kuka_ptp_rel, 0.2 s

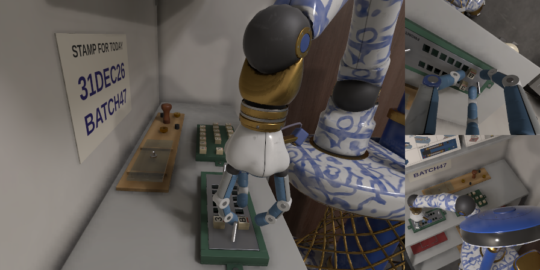R joints -51 29 -9 97 5 54 -51, 408 332 55, 1 0 -100, 0 100 0, 33, tips 0 -24 146, 21 12 146, -21 12 147. Torso joints 478. Base. Camera 492 611 307, -3 -91 -40, -100 0 5

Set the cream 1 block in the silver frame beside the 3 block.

PTP_REL {A1 2.88, A2 -4.06, A3 -0.43, A4 3.28, A5 -0.49, A6 0.76, A7 -3.23}
GRIP(24.4)
SET_thumb({thumb_x 0.0, thumb_y 2.0, thumb_z 0.0})
SET_index({index_x -1.9, index_y -0.8, index_z 0.0})
SET_middle({middle_x 0.9, middle_y 0.0, middle_z 0.0})
